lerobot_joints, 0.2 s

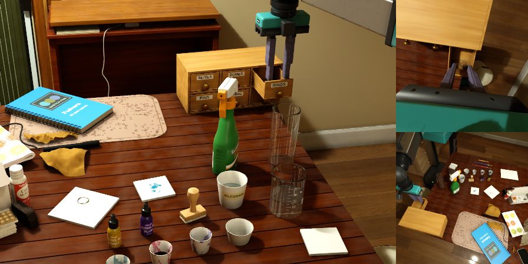R joints -20 91 245 0 -91 16, 770 260 122, 0 0 -100, 6 -100 0, 35. Torso joints 610. Camera -578 764 750, 85 -18 -49, -20 -98 2
{"j1.pos": -19.9, "j2.pos": 90.8, "j3.pos": 245.1, "j4.pos": 0.0, "j5.pos": -90.7, "j6.pos": 16.2, "grip.pos": 27, "t1.pos": 610.0}

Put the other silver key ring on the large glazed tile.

{"j1.pos": -19.8, "j2.pos": 88.9, "j3.pos": 244.0, "j4.pos": 0.0, "j5.pos": -88.7, "j6.pos": 16.1, "grip.pos": 27, "t1.pos": 610.1}
